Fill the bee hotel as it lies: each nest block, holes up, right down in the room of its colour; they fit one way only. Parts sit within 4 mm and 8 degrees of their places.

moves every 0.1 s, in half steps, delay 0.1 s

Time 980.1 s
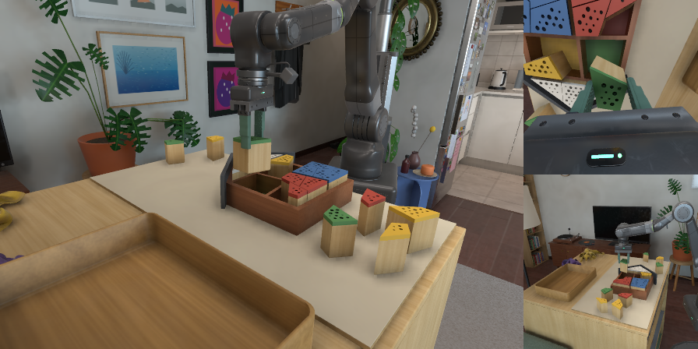C520 R493545431500600500454500411050e559455488

hold
R502498502
R502502502
R504520501502500500500
R504538499
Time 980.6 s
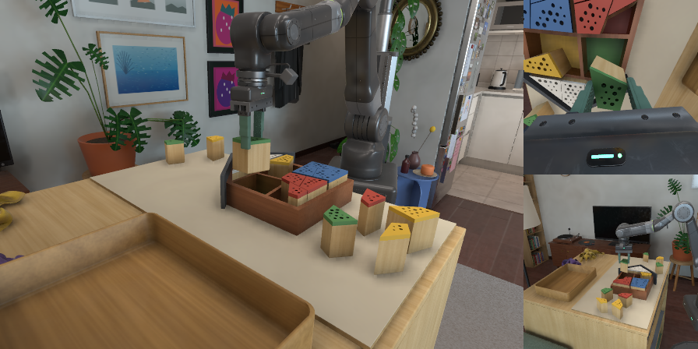C520 R493545431500600500455500411050e559455489

R502542500502500500500
R502538502
R502542502
R500546502
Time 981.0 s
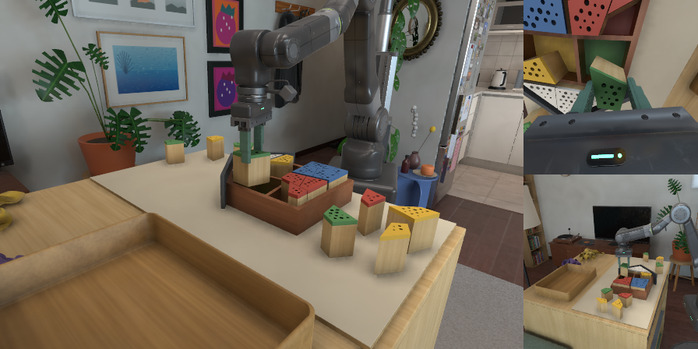C520 R494555431501600502455502411050e556457485

R498544502
R498536502
R500526502
R500514502
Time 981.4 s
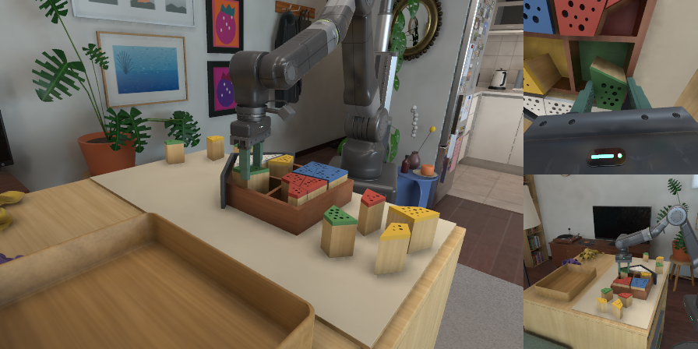C520 R493564431501600502455502411050e554459482

R500506502
hold
R502500500
hold
R502500500500500500510
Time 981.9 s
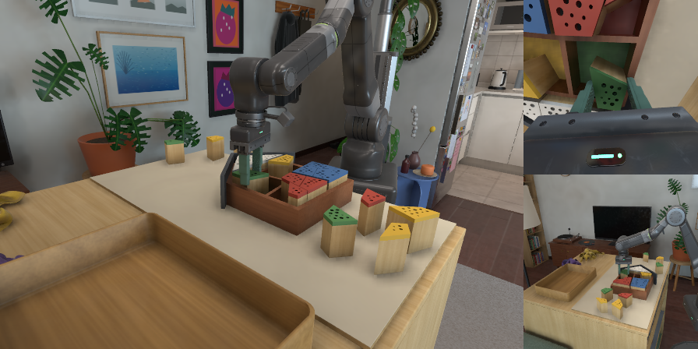C520 R493566431501600502455502411050e553460482

R502500502500500500505
hold
hold
hold
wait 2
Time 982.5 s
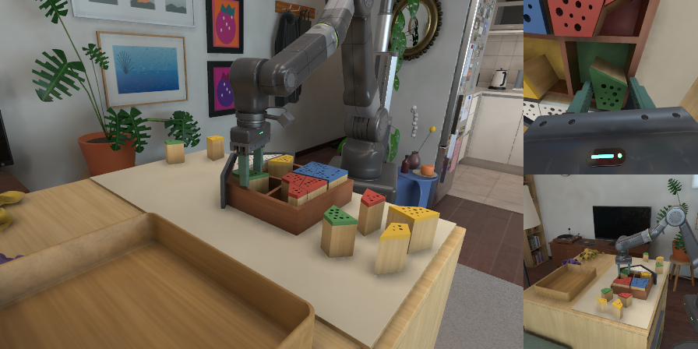C520 R493566431501600502455502411055e553460482

hold
R500478500
R503460497
R514452489498490500500
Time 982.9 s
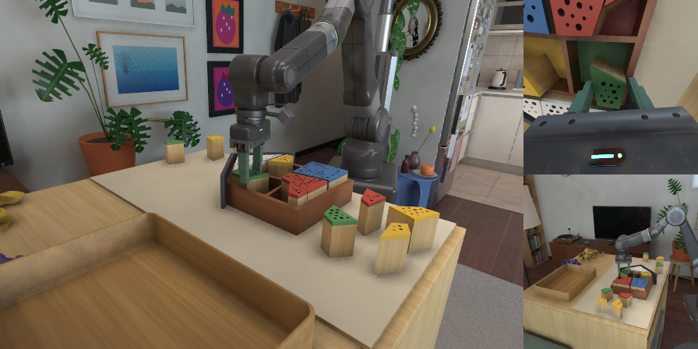C520 R493563431501600502455502411055e554459482

R528456471498474500519
R551472445500452500500
R571490423500434500500
R580498408498422500500
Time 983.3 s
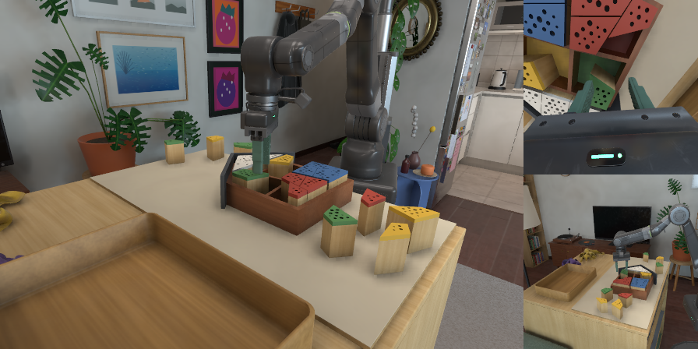C520 R501556422500600501480501402062e558458482

R583498405498418500500
R585498405498418500500
R585500405498418498500
R584512407500420498500
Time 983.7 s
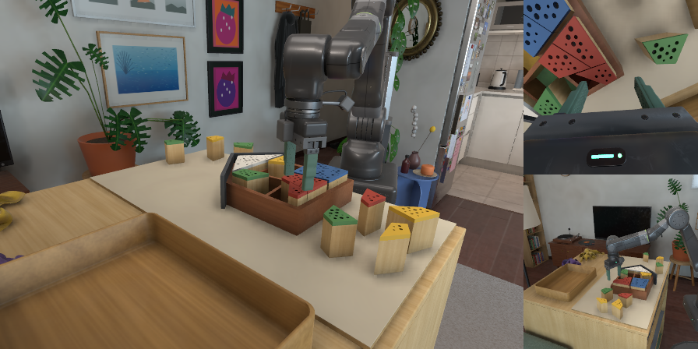C520 R521556399500600500548501412074e568462471

R577522415500428498500
R557526436498446498500
R534524462498464498500
R515514484
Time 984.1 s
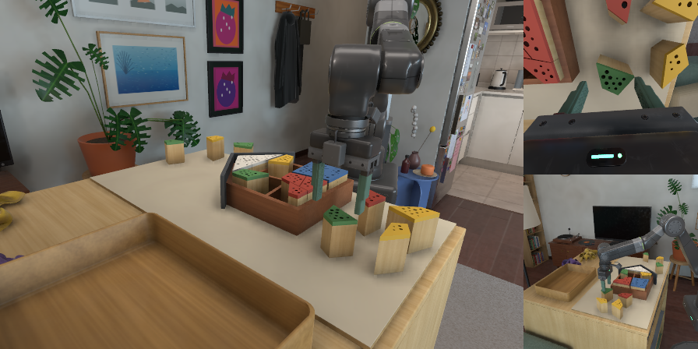C520 R534561385500600500578500438074e572467463

R505504497498496500500
R500498502
hold
hold
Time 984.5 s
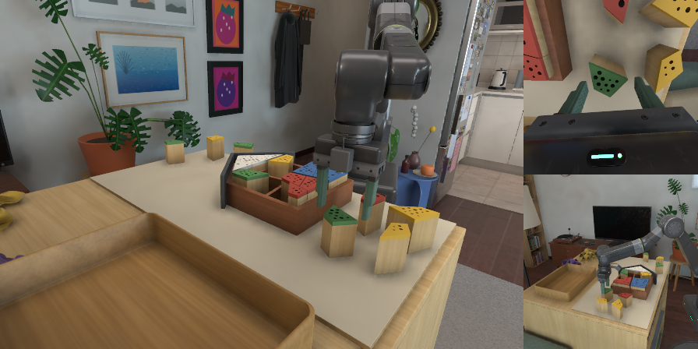C520 R535562384500600500581500441074e572468461

hold
R498498502
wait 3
R500512502
R500524502502498500460
